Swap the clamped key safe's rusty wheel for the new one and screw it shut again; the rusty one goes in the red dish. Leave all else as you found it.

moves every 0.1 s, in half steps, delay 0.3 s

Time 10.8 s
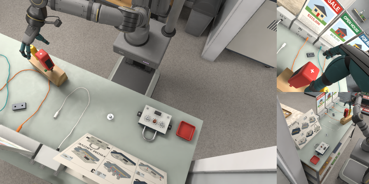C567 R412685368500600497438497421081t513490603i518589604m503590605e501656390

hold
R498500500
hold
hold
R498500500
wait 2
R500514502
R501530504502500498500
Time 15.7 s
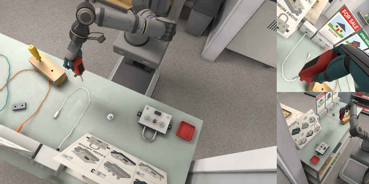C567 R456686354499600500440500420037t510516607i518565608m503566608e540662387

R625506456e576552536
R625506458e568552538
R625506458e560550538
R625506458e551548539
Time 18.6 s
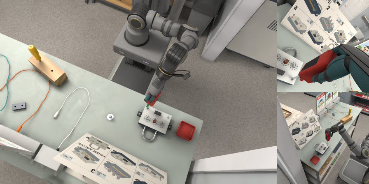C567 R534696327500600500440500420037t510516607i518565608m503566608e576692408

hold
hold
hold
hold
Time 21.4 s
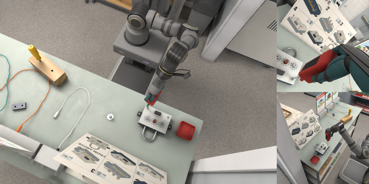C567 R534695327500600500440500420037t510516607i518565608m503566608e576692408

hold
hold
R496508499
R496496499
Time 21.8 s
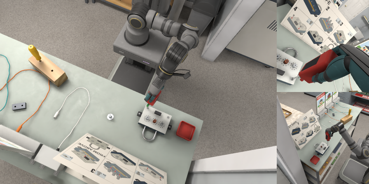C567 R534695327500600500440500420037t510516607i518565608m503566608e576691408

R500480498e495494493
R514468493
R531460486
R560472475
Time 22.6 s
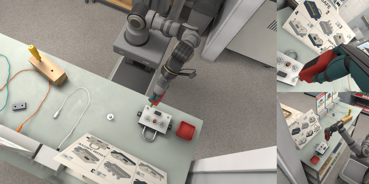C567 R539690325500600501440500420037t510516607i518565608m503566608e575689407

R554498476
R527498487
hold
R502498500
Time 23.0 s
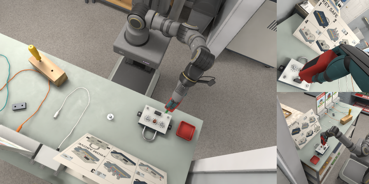C567 R556690318499600501440500420037t510516607i518565608m503566608e574687405

hold
hold
R498512500
R498526498
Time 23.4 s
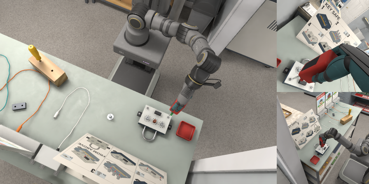C567 R560690317500600501440500420037t510516607i518565608m503566608e574686405

R500534498
R498530498
R498524500
R498518502
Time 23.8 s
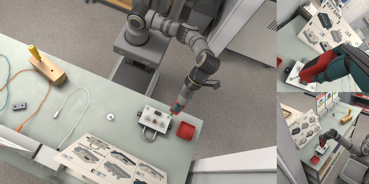C567 R560693317500600501440500420037t510516607i518565608m503566608e574687405

R498512502
R498512500500500500500
hold
hold
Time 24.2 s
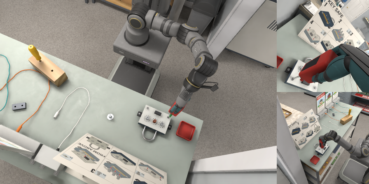C567 R560696317500600500440500420037t510516607i518565608m503566608e575689406

hold
R498512498
hold
hold
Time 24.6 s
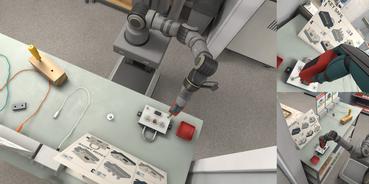C567 R560696317500600500440499420037t509516607i518565608m503566608e575690407

R498512498
R498510498
hold
hold
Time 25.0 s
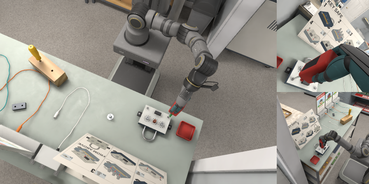C567 R560696317500600500440499420037t509516607i518565608m503566608e575690406

R498510498
hold
hold
hold
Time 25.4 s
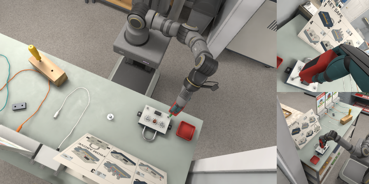C567 R560696317500600500440499420037t509516607i518565608m503566608e575689406

R498510500
hold
hold
hold
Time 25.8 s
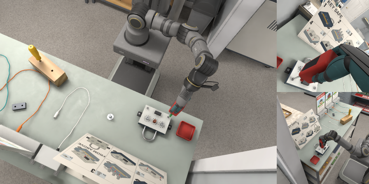C567 R560695317500600500440499420037t509516607i518565608m503566608e575689406

hold
R498512498
hold
R498512498
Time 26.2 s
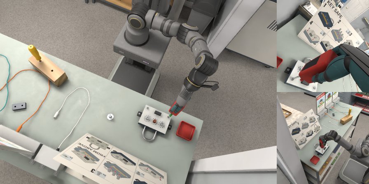C567 R560695317500600500440499420037t509516607i518565608m503566608e575689406

R498512498
hold
hold
R498512498
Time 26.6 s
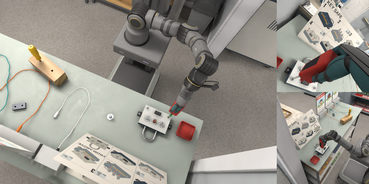C567 R560695317500600500440499420037t509516607i518565608m503566608e575689406

hold
hold
hold
hold
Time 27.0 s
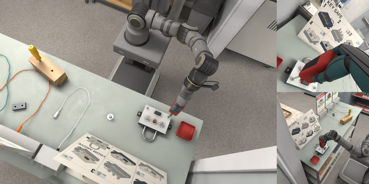C567 R560695317500600500440499420037t509516607i518565608m503566608e575689406

hold
hold
R498496498
R494478499
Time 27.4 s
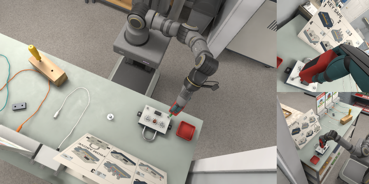C567 R560695317500600500440499420037t509516607i518565608m503566608e575689406

R476466505500496498500
R452458517500494498500
R421468529500490500500
R397478536500486500500e505492515
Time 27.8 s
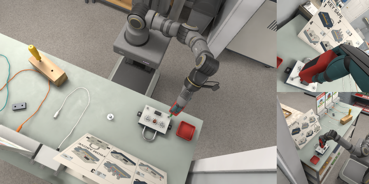C567 R560694316499600500440500420037t509516607i518565608m503566608e575688406

R383488544500484500500e504492511
R377490545500484500500e499486506
R377490545500484500500e494476501
R377490545500482502500
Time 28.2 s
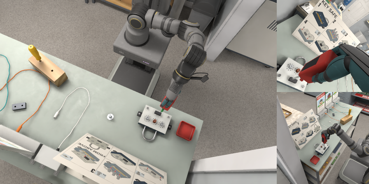C567 R546689321500600500445500416037t510516607i518565608m503566608e575685408

R377492545500482502500
R377492545500482502500e475458483
R377492545502484500500
R375490542502484500500
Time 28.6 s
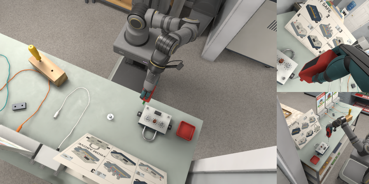C567 R525687329500600500455500411037t510516607i518565608m503566608e574681408

R377490543500484500500
R377492545500484500500e439440469
R377492545500484500500e431442470
R377490545500484500500e420442470
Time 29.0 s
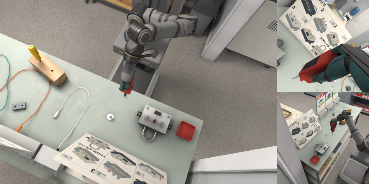C567 R504686337500600500464500407037t510516607i518565608m503566608e569672405

R377490545500482502500e411440476
R377490545500482502500e404442481
R377492545500484502500e395446485
R377490545500484500500e387450492
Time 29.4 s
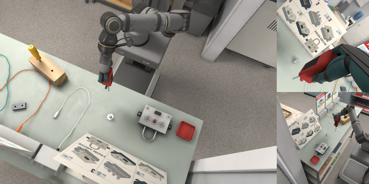C567 R482685344501600500474500403037t510516607i518565608m503566608e557661399

R377490545500484500500e382458497
R377490545500482500500e377466502
R377492545498484502500e375478503
R377492545498484502500e373492505
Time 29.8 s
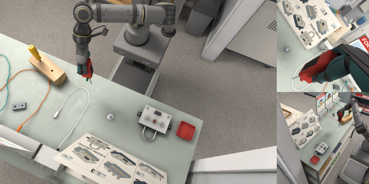C567 R460684352500600500484501401037t510516607i518565608m503566608e539652396

R377494545500484502500e369508504
R377498545500484502500e366524506
R381500543500484500500e365536512
R390502541498486500500e371544521
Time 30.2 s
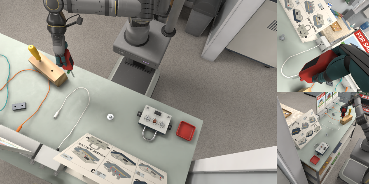C567 R439683359500600500495500400037t510516607i518565608m503566608e516647396

R409504535498488500500
R434504525498492502500
R465500513500496502500
R487498505
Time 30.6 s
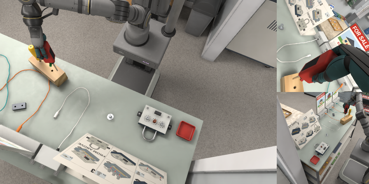C567 R419683366501600500505500400037t510516607i518565608m503566608e492653398

hold
hold
hold
hold
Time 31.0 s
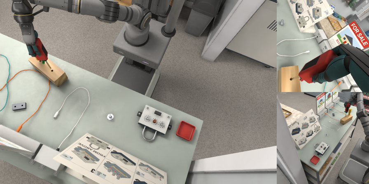C567 R412684369500600500508500400037t510516607i518565608m503566608e482657401

hold
R502498500
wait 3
R502510498
R505522497
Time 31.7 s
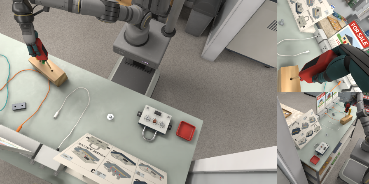C567 R412684369500600500508500400037t510516607i518565608m503566608e482657401

R505530497
R502528498
R500528500
R500528500
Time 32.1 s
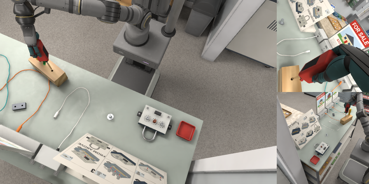C567 R413686368500600500508500400037t510516607i518565608m503566608e483657400

R500532500
R500534500
R500540500
R500542500e503512484
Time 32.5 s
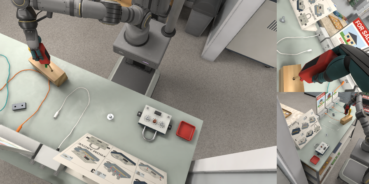C567 R413692368500600500508500400037t510516607i518565608m503566608e485657399

R500542500
R500538500
R500524500
R502510500
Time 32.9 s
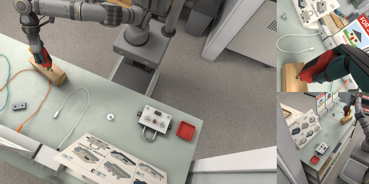C567 R413699368500600500508500400037t510516607i518565608m503566608e485658397

hold
hold
hold
Rt502506499i500505500m500507500
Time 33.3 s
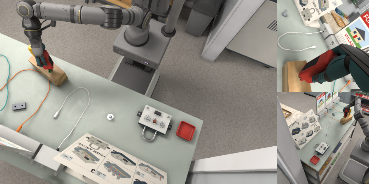C567 R413704368500600500508500400037t509516607i518565608m503566608e486660395

Rt505480497i500513499m500515500
Rt510474496i500516498m500515500
Rt511474495i500516497m500512499
R500502500t501488497i500506498m500502498
Rt495501500i499499499m501498498
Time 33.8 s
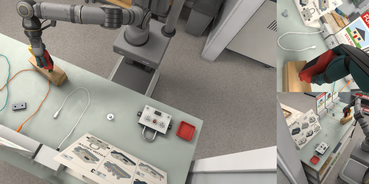C567 R413704368500600500508500400054t513508606i519573608m503576608e486659395

Rt494507502
Rt496508501i499497500
Rt498506501i500498500m500499500
hold
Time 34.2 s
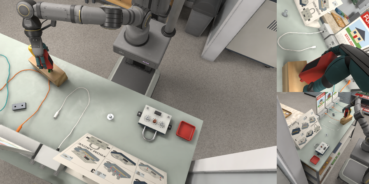C567 R413704368500600500508500400076t515492603i518581605m503580606e486659395

hold
R498480500t500501500
R498458500
R500430500
R500416500
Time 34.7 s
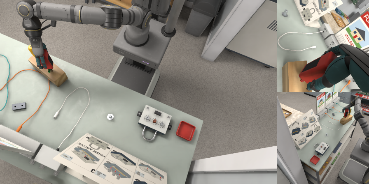C567 R413704368500600500508500400067t513499605i518578605m503579606e486659395

R500420500
R500438500
R500466500
R500484500
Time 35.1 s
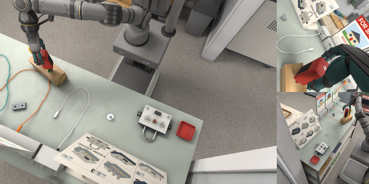C567 R413694368500600500508500400066t513500604i518578605m503579606e485657398

hold
hold
hold
R518494491498502502500t500506500i500495500m500495500e523492488
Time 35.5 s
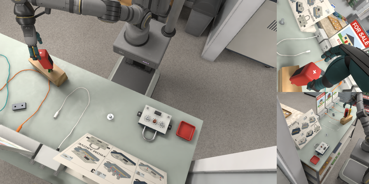C567 R413686368500600500508500400066t513500604i518578605m503579606e484656401

R542486484495504503500t500511500i500489500m500489500e553476482
R575480472491506506500t500512500i500489500m500489500e596456480
R601480465488510508500t500511500i500489500m500488500e626446491
R618492460486510507500t500510500i500495500m500494499e648446505
R625508458484512507500t500503500i500495500m500494499e652456516
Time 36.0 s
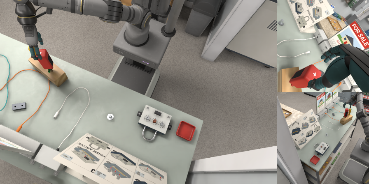C567 R415685367499600499507499400056t513505605i518573605m503574606e487655399

R625526458484512507500t500503500i500496500m500496500e649474520
R623540457486510507500i500497500m500499500e644496515
R621546457489510506500t501512497i500492498m500496499e639516508
R621548457489510504500t500502500i500498500m500499500e631532506
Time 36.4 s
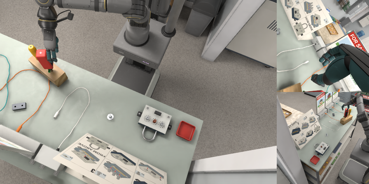C567 R434683361493599491500491400034t513516605i518563606m503563605e511646399

R619548457490510498500t500509498i500493499m500496499e623542508
R619550457493510495500t499496501i500503501m500501501
R617550456496510491500
R617550458498510489500
